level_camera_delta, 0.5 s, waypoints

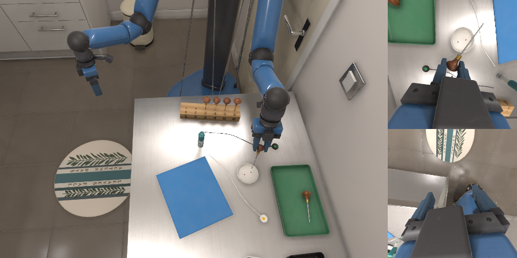R -403 870 707, -3 100 -5, -39 3 92, 94. L 266 848 404, -2 96 -28, -100 0 7, 29. Base. Camera 1757, 2 87 49, 100 -2 0

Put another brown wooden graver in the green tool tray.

R500500500 L586533439521477501472
